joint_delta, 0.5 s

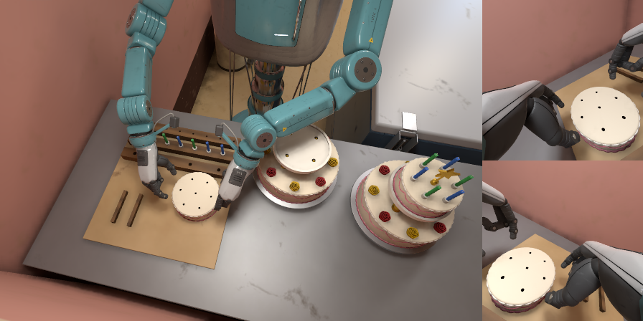R joints 52 18 -44 59 46 -50 24, 634 -132 94, -3 33 -94, 100 9 0, 38, tips 15 10 125, 15 83 126, 6 44 74. L joints 60 10 -69 60 32 -51 67, 621 18 95, 3 -32 -95, -100 -10 0, 38, tips 15 -11 125, 15 -83 126, 6 -44 74. Torso joints 409. Base. Camera 866 159 842, -43 -14 -89, -30 95 0

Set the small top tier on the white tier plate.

R492463498397520572430501t500500500i500500500m500500500 L471462498401484580483501t500500500i500500500m500500500 B500500500
